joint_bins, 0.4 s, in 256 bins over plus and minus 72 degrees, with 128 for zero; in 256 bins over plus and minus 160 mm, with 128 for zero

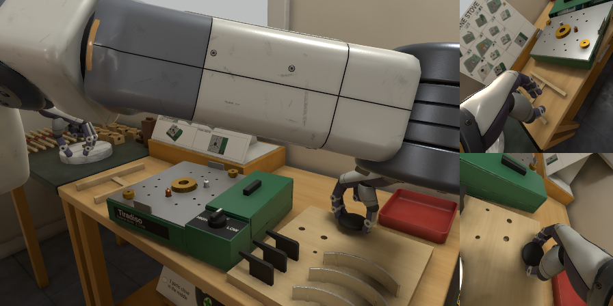R joints 44 75 -61 75 120 -53 -71, 505 -492 824, 0 0 -100, 63 77 0, 51, tips 15 13 124, 24 80 125, 6 80 125, -10 40 60, -21 40 55. L joints 89 70 -105 131 64 -43 25, 431 185 918, -1 0 -100, -71 70 0, 24, tips 15 -28 124, 24 -67 125, 6 -67 125, -10 -40 66, -22 -39 60. Torso joints 690. Base. Camera -119 -509 1186, 85 40 -34, 41 -91 -3

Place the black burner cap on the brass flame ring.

136 136 133 147 119 122 150 98 129 129 128 128 128 128 128 128 128 128 128 127 128 128 126 128 128 128 128 128 128 128 64 128 128 128 128 128 128 128 128 128 128 128 128 128 128 128 128 128 128 128
